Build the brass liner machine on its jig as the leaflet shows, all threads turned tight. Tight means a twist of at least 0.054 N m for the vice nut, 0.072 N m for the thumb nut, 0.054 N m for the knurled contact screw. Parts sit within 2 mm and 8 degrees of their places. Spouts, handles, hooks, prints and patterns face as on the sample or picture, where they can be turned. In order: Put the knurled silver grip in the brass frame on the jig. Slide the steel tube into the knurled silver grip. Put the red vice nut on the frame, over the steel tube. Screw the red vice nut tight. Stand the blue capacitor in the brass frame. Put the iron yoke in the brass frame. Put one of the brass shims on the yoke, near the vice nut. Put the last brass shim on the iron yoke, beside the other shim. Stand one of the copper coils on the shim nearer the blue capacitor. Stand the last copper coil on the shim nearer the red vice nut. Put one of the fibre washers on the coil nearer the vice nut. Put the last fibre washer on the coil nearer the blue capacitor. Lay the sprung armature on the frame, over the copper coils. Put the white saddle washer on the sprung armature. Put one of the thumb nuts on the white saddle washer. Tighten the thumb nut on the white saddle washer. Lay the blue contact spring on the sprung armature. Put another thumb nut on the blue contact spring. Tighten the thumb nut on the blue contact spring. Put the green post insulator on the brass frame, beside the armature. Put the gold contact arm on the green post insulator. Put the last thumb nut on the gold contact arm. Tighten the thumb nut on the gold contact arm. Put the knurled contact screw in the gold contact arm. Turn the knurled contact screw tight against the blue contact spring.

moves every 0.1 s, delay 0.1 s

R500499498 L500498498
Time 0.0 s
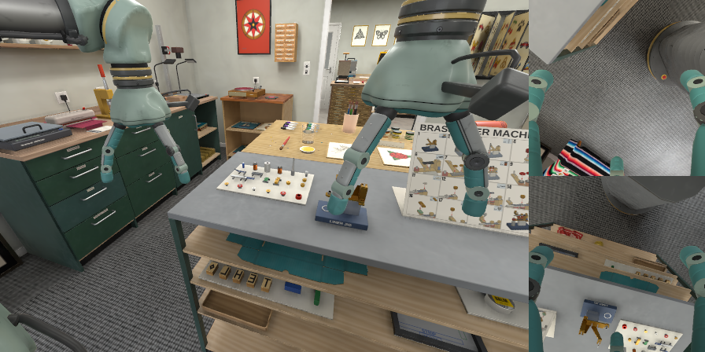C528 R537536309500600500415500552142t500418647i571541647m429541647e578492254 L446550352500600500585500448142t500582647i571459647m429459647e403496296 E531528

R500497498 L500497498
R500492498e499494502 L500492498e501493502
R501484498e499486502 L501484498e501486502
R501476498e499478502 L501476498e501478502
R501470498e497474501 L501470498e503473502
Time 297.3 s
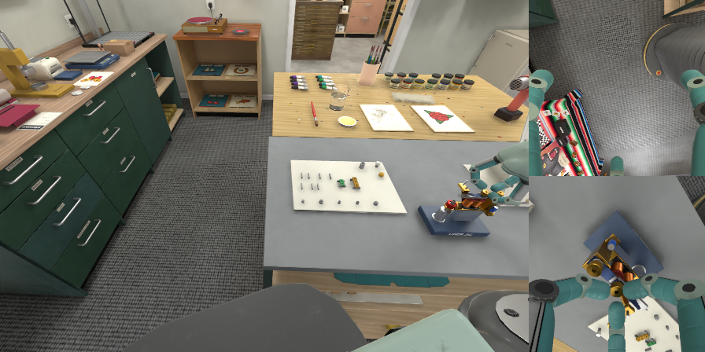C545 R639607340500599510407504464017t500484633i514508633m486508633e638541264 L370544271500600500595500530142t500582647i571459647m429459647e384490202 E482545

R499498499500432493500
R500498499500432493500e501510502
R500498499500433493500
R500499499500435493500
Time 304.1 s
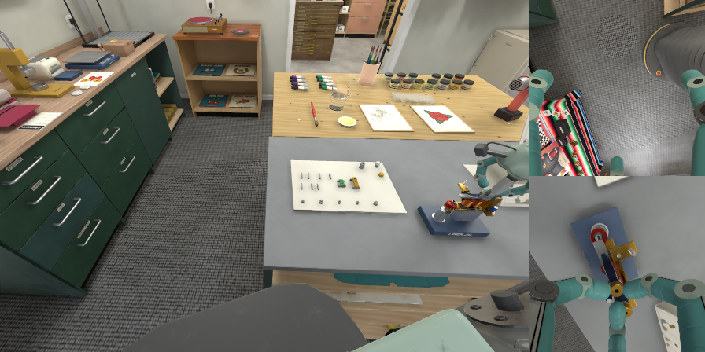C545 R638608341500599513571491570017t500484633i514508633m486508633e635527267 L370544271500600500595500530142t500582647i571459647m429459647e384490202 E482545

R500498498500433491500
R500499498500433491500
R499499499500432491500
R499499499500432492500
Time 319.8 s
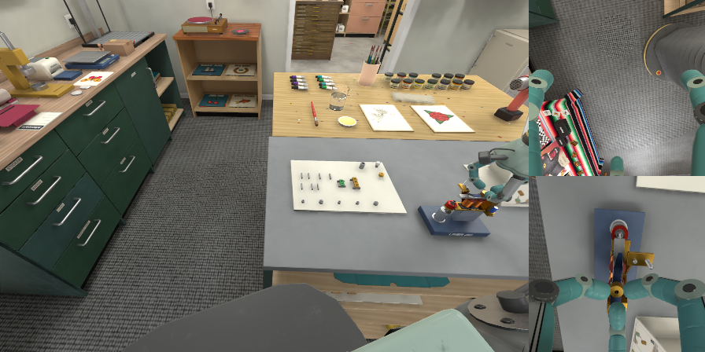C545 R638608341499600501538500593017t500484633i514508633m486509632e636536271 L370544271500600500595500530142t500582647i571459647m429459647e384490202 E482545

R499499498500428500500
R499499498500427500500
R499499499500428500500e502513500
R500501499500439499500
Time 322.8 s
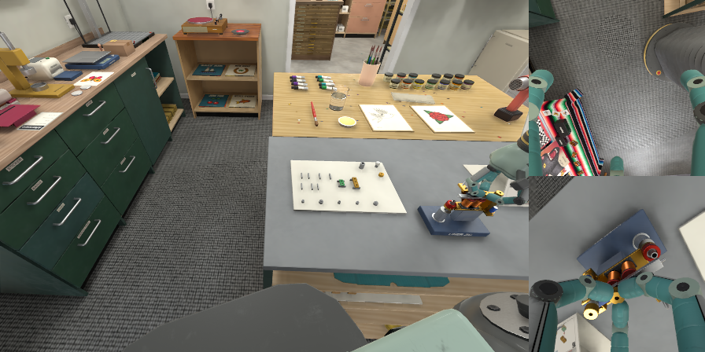C545 R638611341499600501463499593011t500487632i513503632m490510632e637541271 L370544271500600500595500530142t500582647i571459647m429459647e384490202 E482545

Rt500499500i501500500m499501500
Rt500497500i502501500m497501500
Rt500497500i502502500m497501500
hold
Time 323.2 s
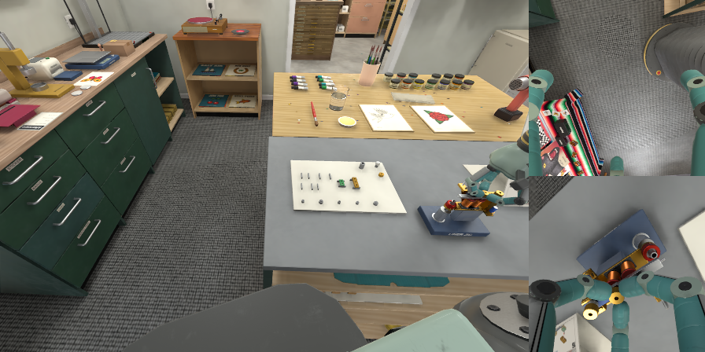C545 R638611341499600501464499593015t500485633i515503633m489511632e637541271 L370544271500600500595500530142t500582647i571459647m429459647e384490202 E482545

Ri501501500
hold
R500495498
R500490498i501501500
R500483498i500502500m499499500
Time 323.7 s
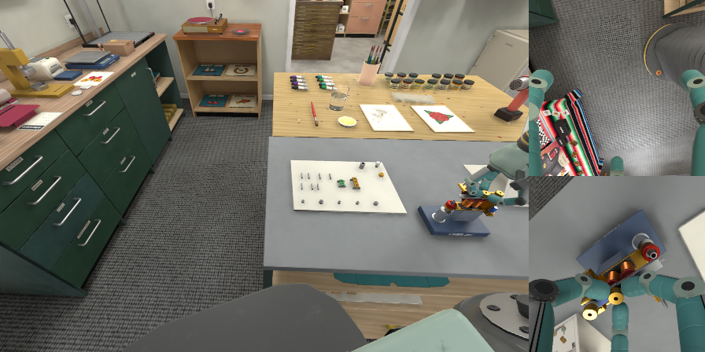C545 R638611341499600501464499593018t500483633i516505633m488511633e637541271 L370544271500600500595500530142t500582647i571459647m429459647e384490202 E482545

R499479499i499503500m498498500
R500478499m498498500
R499481499i499502500
R500486498m499499500
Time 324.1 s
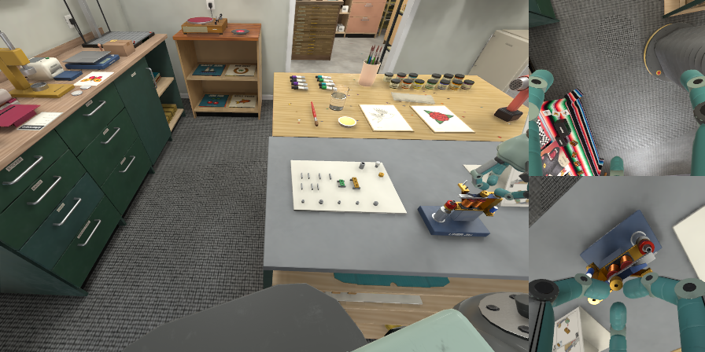C545 R638604341499600501464499593018t500483633i515507633m486509633e637539270 L370544271500600500595500530142t500582647i571459647m429459647e384490202 E482545

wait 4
R499499499
hold
R498500500
hold
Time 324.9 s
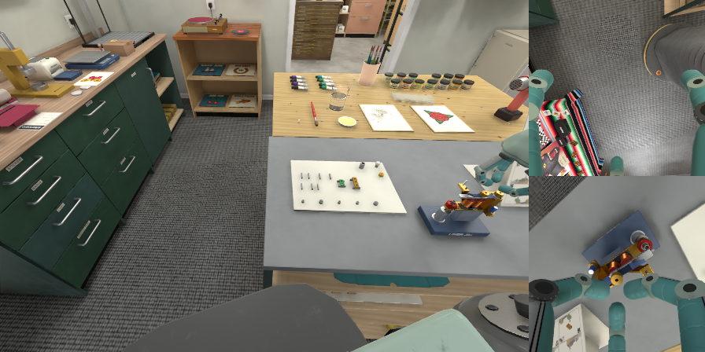C545 R638602341499600501464499593018t500483633i515508633m485509633e637539270 L370544271500600500595500530142t500582647i571459647m429459647e384490202 E482545

hold
hold
hold
R500498498e501506501
Re502512501
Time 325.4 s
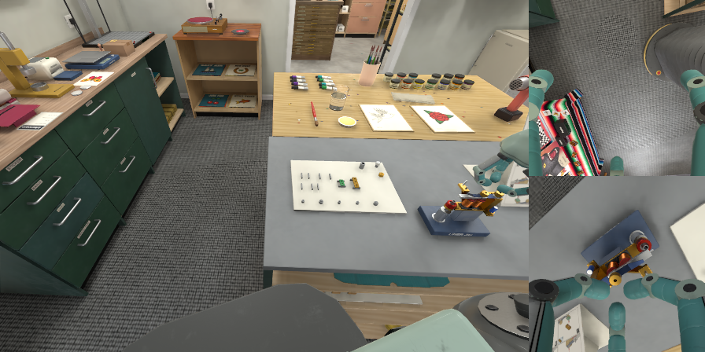C545 R638602341499600501464499593018t500483633i515508633m485509633e637539270 L370544271500600500595500530142t500582647i571459647m429459647e384490202 E482545

Re502515502
Re502516502
Re502516501
hold
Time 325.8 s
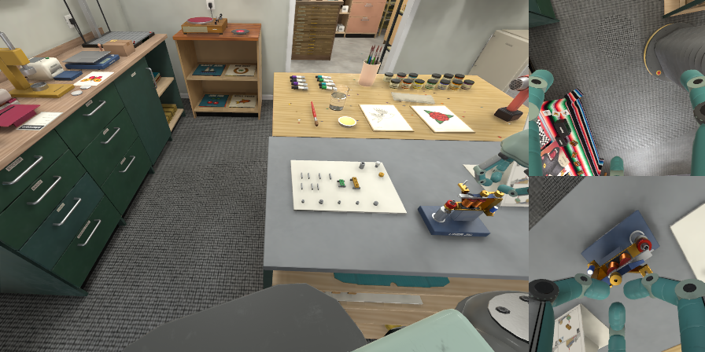C545 R638602341499600501464499593018t500483633i515508633m485509633e638542270 L370543271500600500595500530142t500582647i571459647m429459647e384490202 E482545

Re501513503
hold
Re501515503
hold
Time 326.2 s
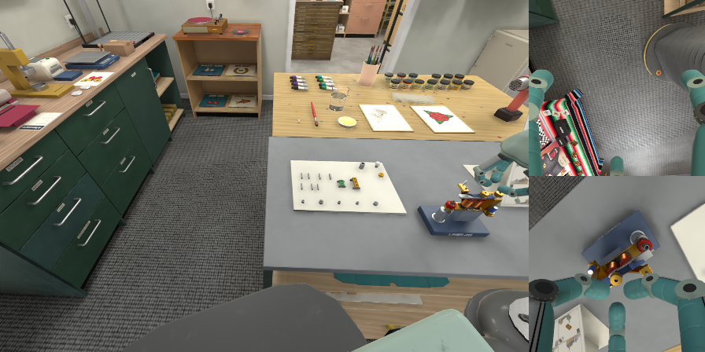C545 R638602341499600501464499593018t500483633i515508633m485509633e638548270 L370544271500600500595500530142t500582647i571459647m429459647e384490202 E482545

Re501513503
hold
hold
hold
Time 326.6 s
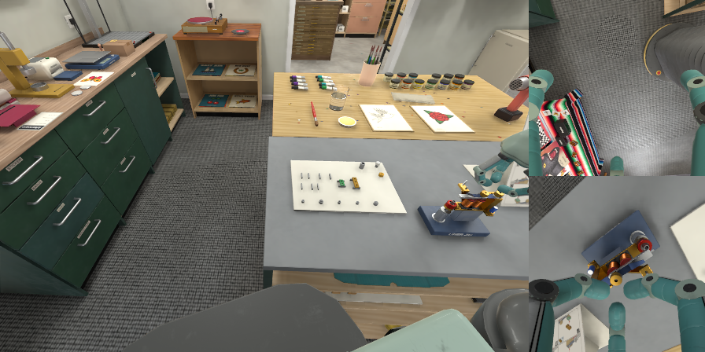C545 R638602341499600501464499593018t500483633i515508633m485509633e638551270 L370544271500600500595500530142t500582647i571459647m429459647e384490202 E482545

hold
R492498503500493499500
R483498507500485499500
R471498514500473499500
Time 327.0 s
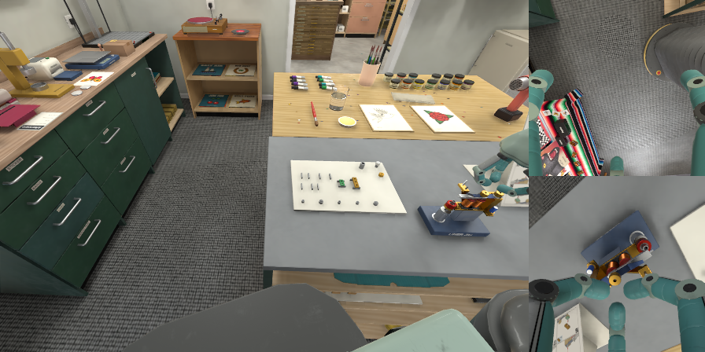C545 R636602342500600500458500591018t500483633i515508633m485509633e638551272 L370544271500600500595500530142t500582647i571459647m429459647e384490202 E482545

R462498518500464500500
R456498522500458500500
R453499522500455500500
R453499523500455500500
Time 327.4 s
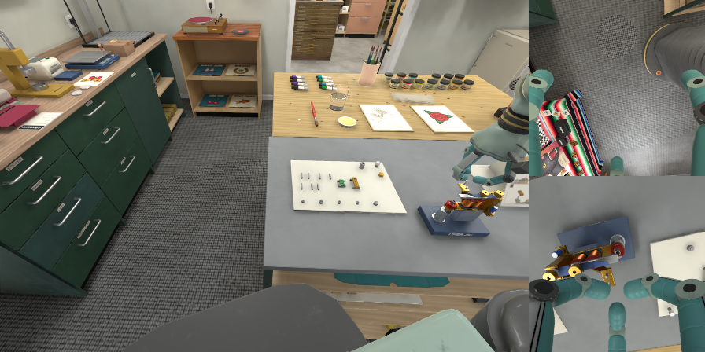C545 R625602348500600500426500567018t500483633i515508633m485509633e636552278 L370544271500600500595500530142t500582647i571459647m429459647e384490202 E482545

R453499522500455500500
R454500522500455500500
R455503521500455500500
R456508521500455500500e482506534
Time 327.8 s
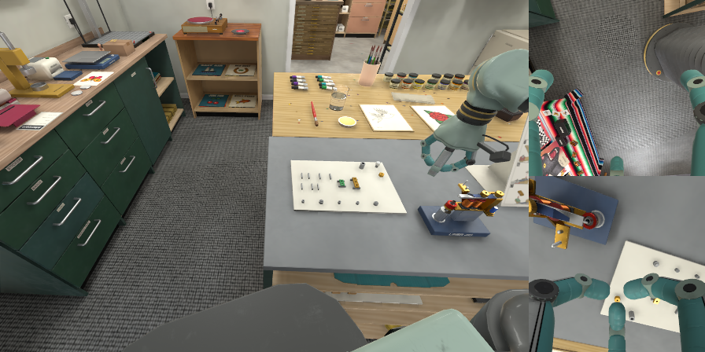C545 R607603358500600500401500512018t500483633i515508633m485509633e631556292 L370544271500600500595500530142t500582647i571459647m429459647e384490202 E482545

R457513521500455500500e481506533
R459518520500455500500
R460522519500455500500
R461525519500455500500
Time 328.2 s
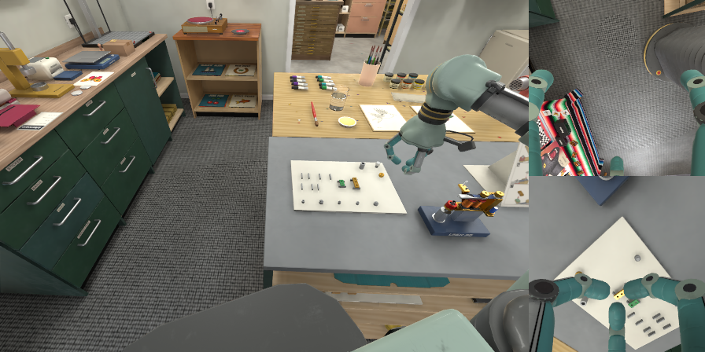C545 R594608364500600500406500466018t500483633i515508633m485509633e626557300 L370544271500600500595500530142t500582647i571459647m429459647e384490202 E482545

R461526519500455500500
R462527519500455500500
R461526519501455500500
R461526519501455500500
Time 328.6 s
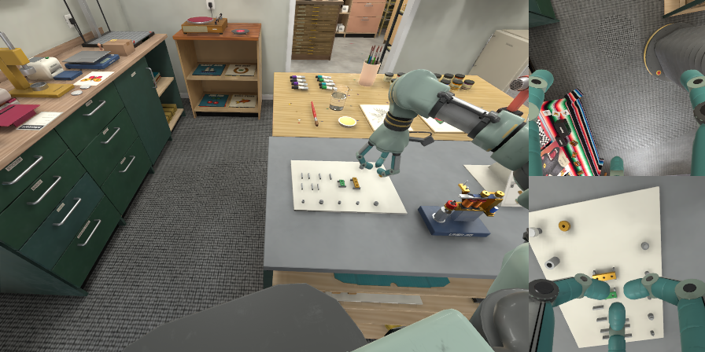C545 R581617371501600499437500422018t500483633i515508633m485509633e618563310 L370544271500600500595500530142t500582647i571459647m429459647e384490201 E482545

R462526518501456500500
R467527515500461500500
R474528512500469500500
R484526507500481500500
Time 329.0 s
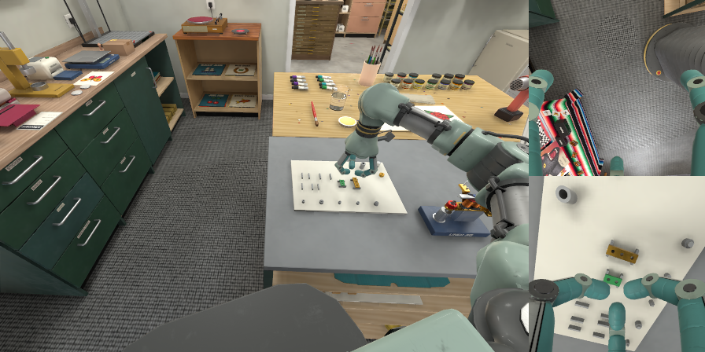C545 R567628378501600500487500401018t500483633i515508633m485509633e606573320 L370544271500600500595500530142t500582647i571459647m429459647e384490201 E482545

R493522503
R499513500501497501500
hold
hold
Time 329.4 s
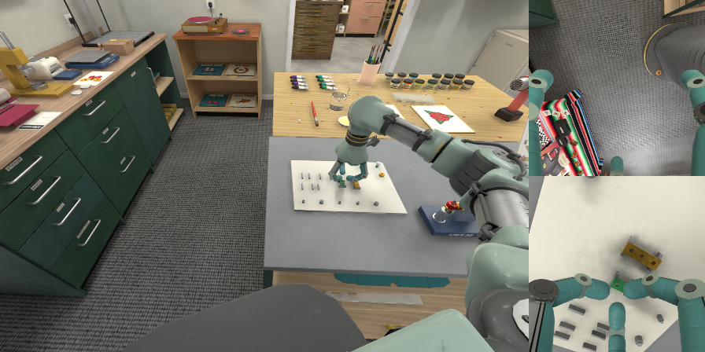C545 R565635379500600500496500400018t500483633i515508633m485509633e604576320 L370544270500600500595500530142t500582647i571459647m429459647e384490201 E482545

hold
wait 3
R501498499
hold
hold
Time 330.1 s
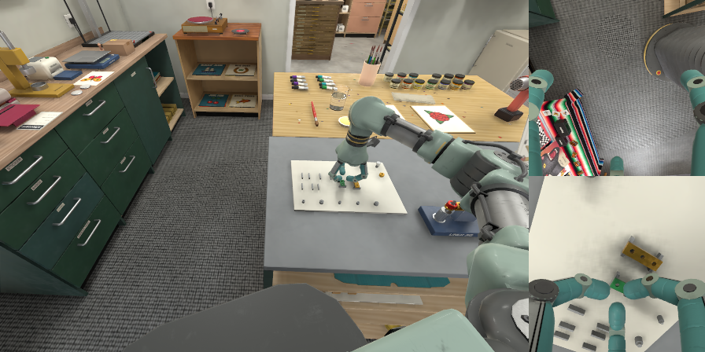C545 R566634379500600500496500400018t500483633i515508633m485509633e604576320 L370544271500600500595500530142t500582647i571459647m429459647e384490201 E482545

R501499499
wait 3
R500501498
R499503498
R499505498
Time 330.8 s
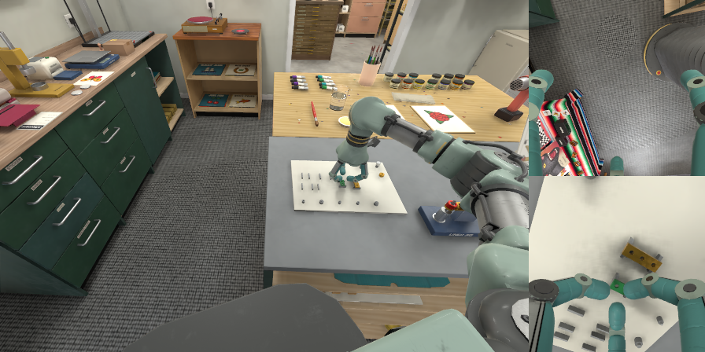C545 R566635379500600500495500400018t500483633i515508633m485509633e604576320 L370544271500600500595500530142t500582647i571459647m429459647e384490201 E482545

R499506499
R500506499
R500506499
R500505499
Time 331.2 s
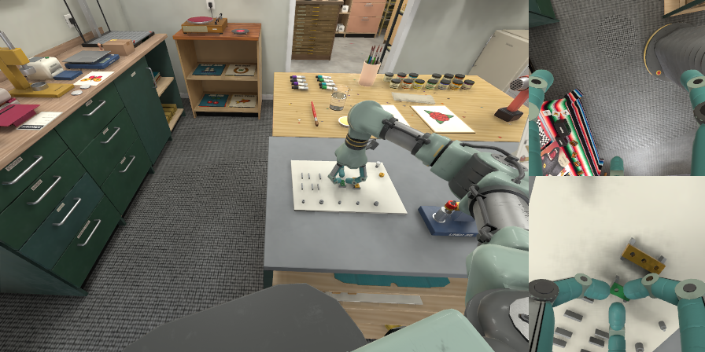C545 R565637379500600500496500400018t500483633i515508633m485509633e604577320 L370544271500600500595500530142t500582647i571459647m429459647e384490201 E482545

R500505499
hold
hold
hold
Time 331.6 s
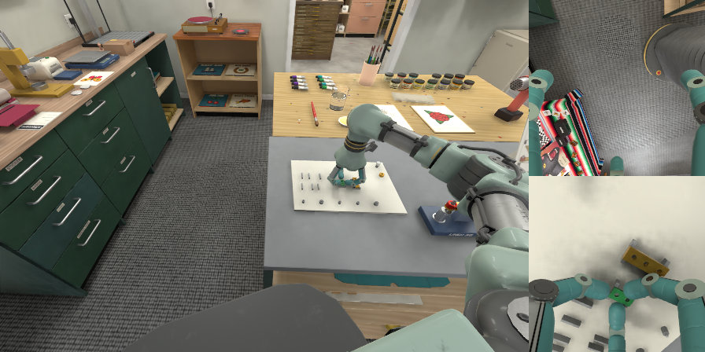C545 R565639379500600500496500400018t500483633i515508633m485509633e604579320 L370544271500600500595500530142t500582647i571459647m429459647e384490201 E482545

hold
Rt500505500i495498500m504497500
hold
Rt500505500i495498500m504497500
Rt500500499i498499499m502500499
Rt500502498i496498496m504498497
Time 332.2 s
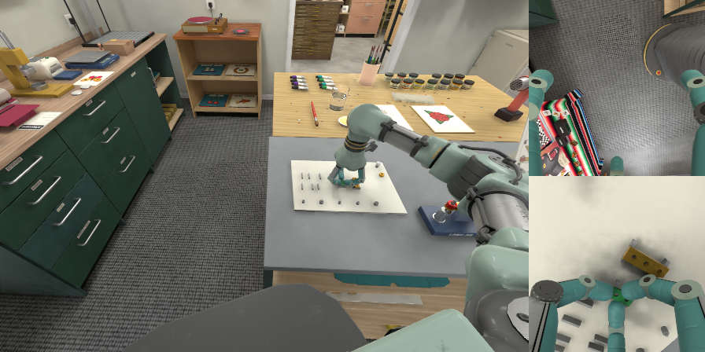C545 R565639379500600500496500400012t500487633i512507634m487507634e604579320 L370544271500600500595500530142t500582647i571459647m429459647e384490201 E482545

Ri494497495m506497495
Ri495498496m505498496
Rm505498497
hold
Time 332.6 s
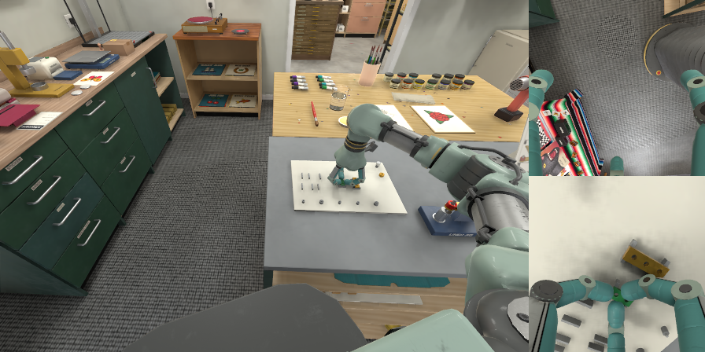C545 R565639379500600500496500400012t500487632i512507633m487507633e604579320 L370544271500600500595500530142t500582647i571459647m429459647e384490201 E482545

Ri495498497
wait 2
R501489499
R502477498
R511462494
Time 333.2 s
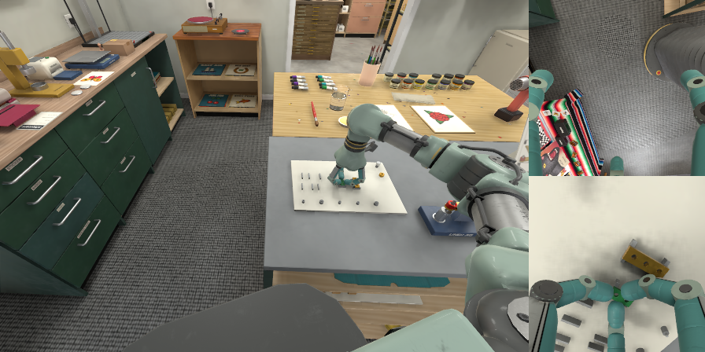C545 R565639379500600500496500400012t500487632i512506633m487507633e604578320 L370544271500600500595500530142t500582647i571459647m429459647e384490201 E482545

R521455488
R535454481
R542457477
R547460475
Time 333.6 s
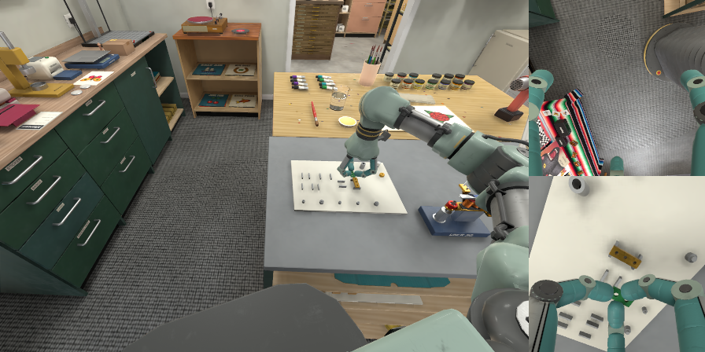C545 R571625376500600501496501400012t500487632i512506633m487507633e610571317 L370544270500600500595500530142t500582647i571459647m429459647e384490201 E482545

R548461475
R548462475
R548463474
R550467473
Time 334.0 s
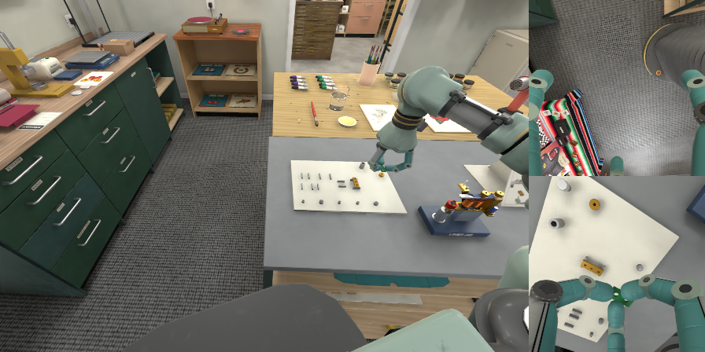C545 R590610367500600501496501400012t500487632i512506633m487507633e624561303 L370544271500600500595500530142t500582647i571459647m429459647e384490202 E482545

R553472472t500503498
R555477471
R556480471
R555481470
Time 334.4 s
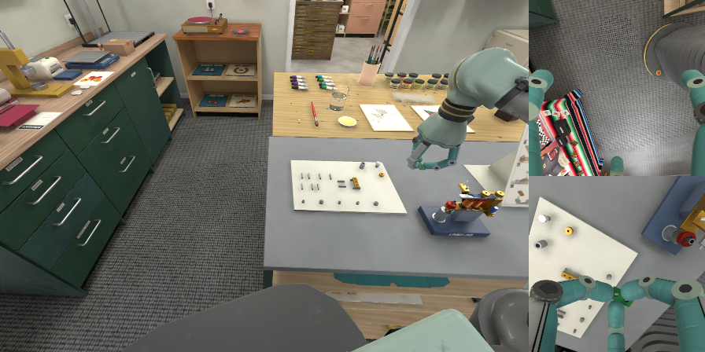C545 R605602359500600501496501400012t500487632i512506633m487507633e630557293 L370544271500600500595500530142t500582647i571459647m429459647e384490202 E482545

R554484472499501499500
R546493477
R536505485
R521514494
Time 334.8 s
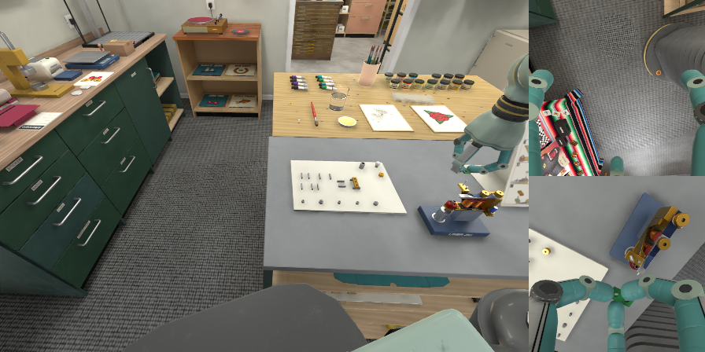C545 R624597349500600500495500400012t500487632i512507633m487507633e635552281 L370544271500600500595500530142t500582647i571459647m429459647e384490202 E482545

R509517500
R502512501
R499505500
R499499499501500500500
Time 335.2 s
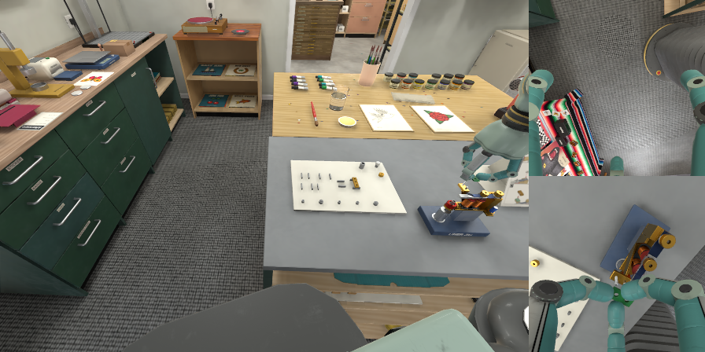C545 R629603348501600499495499400012t500487632i512507633m487507633e636552279 L370544271500600500595500530142t500582647i571459647m429459647e384490202 E482545

hold
hold
R500499499
R500501499502500500500
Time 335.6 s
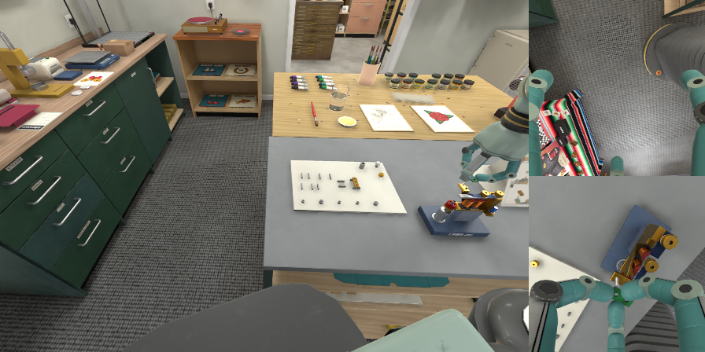C545 R629602348501600500495500400011t500487632i512507633m487507633e636552279 L370544271500600500595500530142t500582647i571459647m429459647e384490202 E482545

R500504499504501500500
R500505498505501500500
R500505498504501501500
R500505498
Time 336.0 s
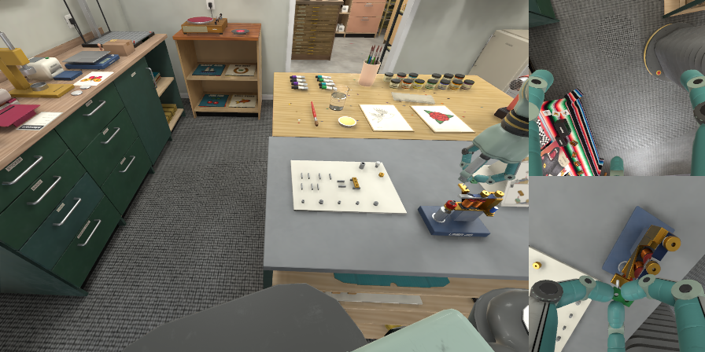C545 R630604348501600503494503400011t500487632i512507633m487507633e637551276 L370544271500600500595500530142t500582647i571459647m429459647e384490202 E482545

R500506498501501500500
R500506498
R499506499
R499505499
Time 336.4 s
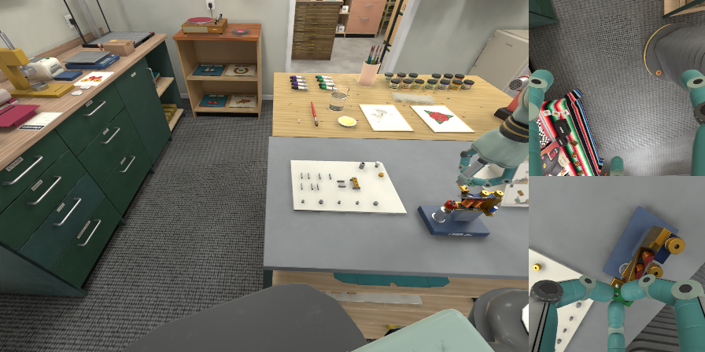C545 R630606348500600505493505400011t500487632i512506633m487507633e637551275 L370544271500600500595500530142t500582647i571459647m429459647e384490202 E482545

R499506499
R499506498
R500504498
hold
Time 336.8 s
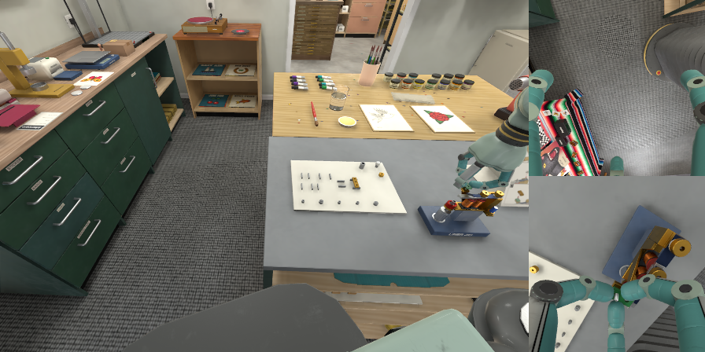C545 R630609348500600505493505400011t500487632i512506633m487507633e637551275 L370544271500600500595500530142t500582647i571459647m429459647e384490202 E482545

hold
hold
Rt500502499i497499499m503499499
Rt500501500i499500500m501500500
Rt500499500i501501500m499501500
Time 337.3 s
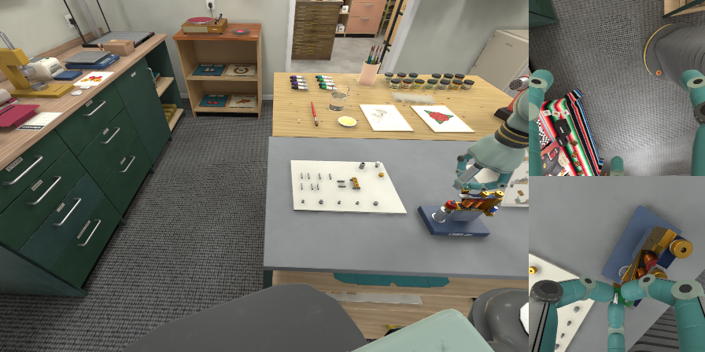C545 R630610348500600505493505400012t500488632i512507633m487507633e637551275 L370544271500600500595500530142t500582647i571459647m429459647e384490202 E482545

Rt500497500i502501500m498501500
Ri502501500
Ri502501500m498501500
Rt500498500m499501499
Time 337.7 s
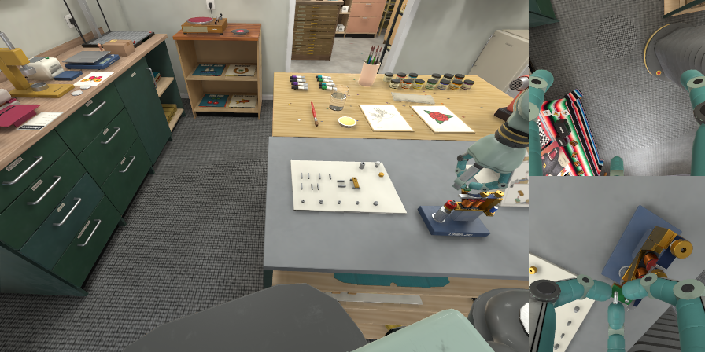C545 R630610348500600505493505400016t500485632i514508633m485508633e637551275 L370544271500600500595500530142t500582647i571459647m429459647e384490202 E482545

hold
R499497499
R499491499m501500500
R499483499
R500477499
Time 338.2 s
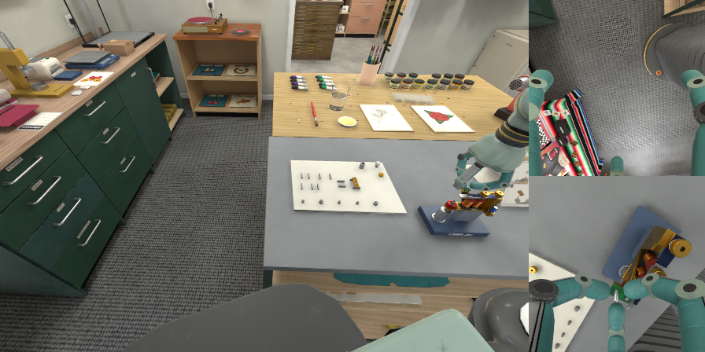C545 R630608348500600505493505400018t500483632i515508633m485508632e637551275 L370544271500600500595500530142t500582647i571459647m429459647e384490202 E482545

R500475499t500500501
R500478499
R499483499
R499490498
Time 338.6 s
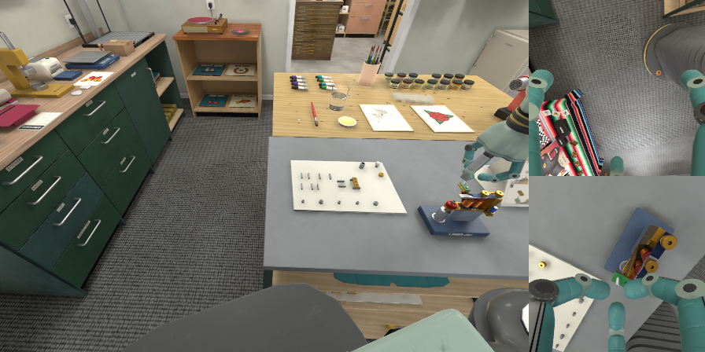C545 R630600348500600505493506400018t500483633i515508633m486508632e637550276 L370544271500600500595500530142t500582647i571459647m429459647e384490202 E482545

hold
hold
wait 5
R490501503500506501500t500494500i504503500m495503501
R479504509500514501500t500491500i507505500m492505501
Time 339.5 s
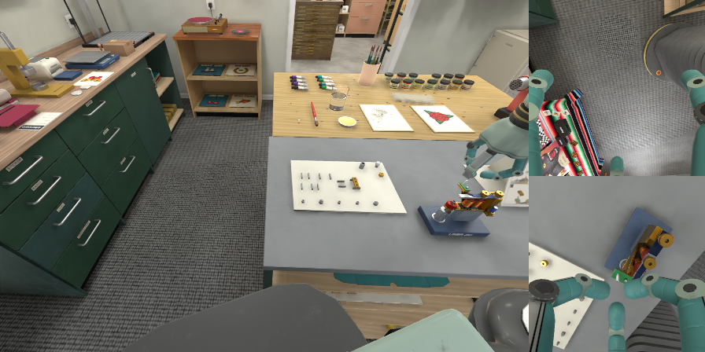C545 R630599348500600505493505400018t500483633i515508633m486508632e637550276 L370544271500600500595500530142t500582647i571459647m429459647e384490202 E482545

R463509517499526502500m493504500
R452513524499535501500
R444516528498540502500
R441517529499543501500
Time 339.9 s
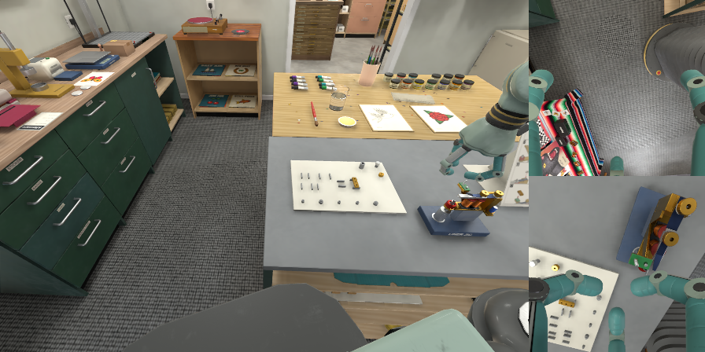C545 R620602353500600504468504405034t500475633i521513633m479512633e635553283 L370544271500600500595500530142t500582647i571459647m429459647e384490202 E482545

R442521528499544502500e477517545
R444525527499544501500e474516543
R446530526499544501500e472514542
R448533526499544501500e469518541
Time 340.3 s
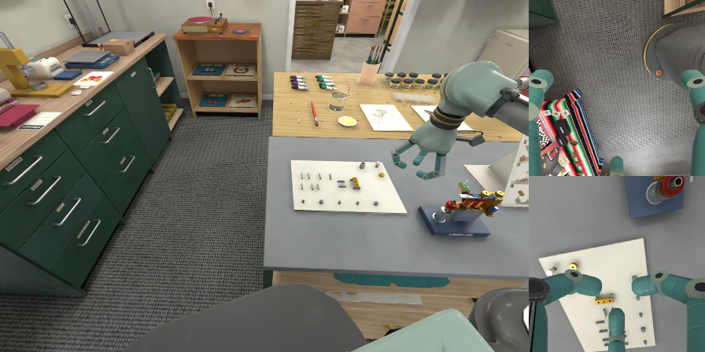C545 R598611365500600502422502438035t500474633i522513633m478513633e625560301 L370544271500600500595500530142t500582647i571459647m429459647e384490202 E482545

R449536525499544501500e467519539
R451536524499542501500e466519536
R459535520499536501500
R468533515500528500500
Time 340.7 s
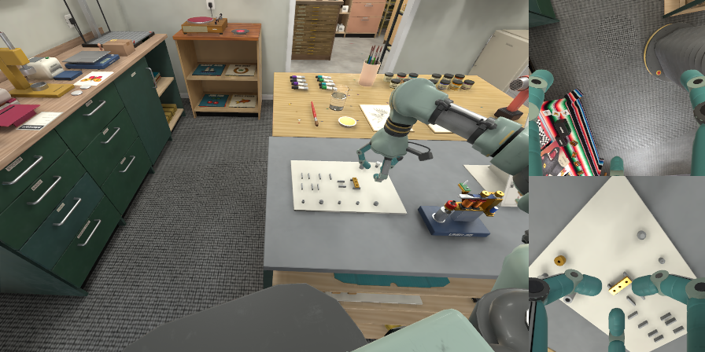C545 R580624374500600500401500485035t500474633i522513633m478513633e614567314 L370544271500600500595500530142t500582647i571459647m429459647e384490201 E482545

R482528508500517500500
R492522503
R499513500
hold
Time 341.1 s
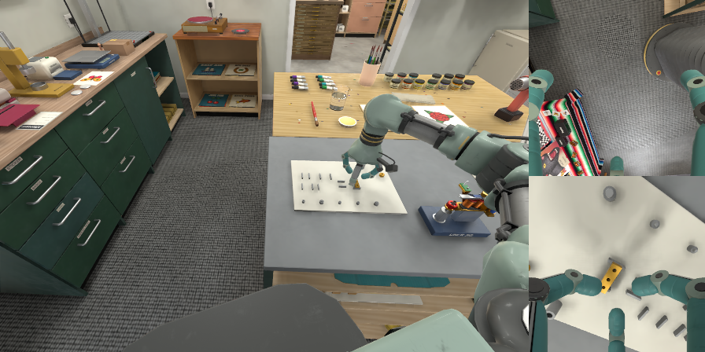C545 R574633377500600500400500505035t500474633i522513633m478513633e610570317 L370544271500600500595500530142t500582647i571459647m429459647e384490201 E482545

hold
hold
hold
R501500499
R501503500
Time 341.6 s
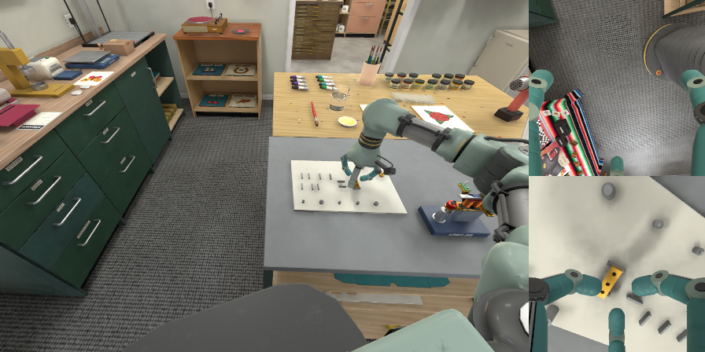C545 R574635377500600500400500504035t500474633i522513633m478513633e610571317 L370544271500600500595500530142t500582647i571459647m429459647e384490201 E482545

R502505500
R501506500
R501506499
R500506499
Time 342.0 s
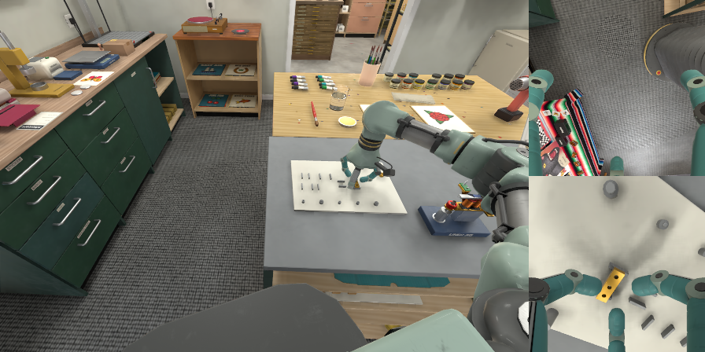C545 R574637378500600500400500504035t500474633i522513633m478513633e610572317 L370544271500600500595500530142t500582647i571459647m429459647e384490201 E482545

R500506499
R500505499
R500503499
hold
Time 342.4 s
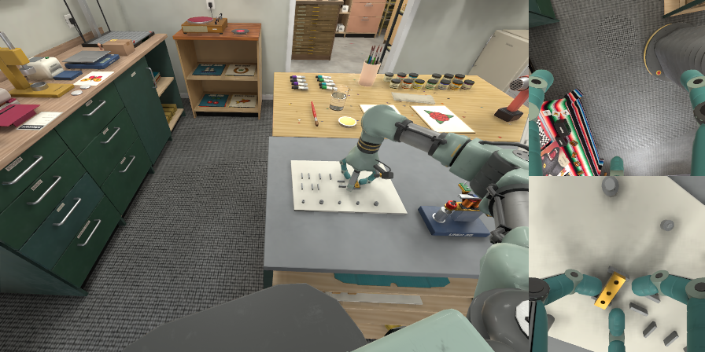C545 R574640378500600500400500504035t500474633i522513633m478513633e610573317 L370544271500600500595500530142t500582647i571459647m429459647e384490201 E482545

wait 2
Rt500506500i495497500m504498500
hold
Rt500505500m504498500
Rt500504499i495497499m504498500
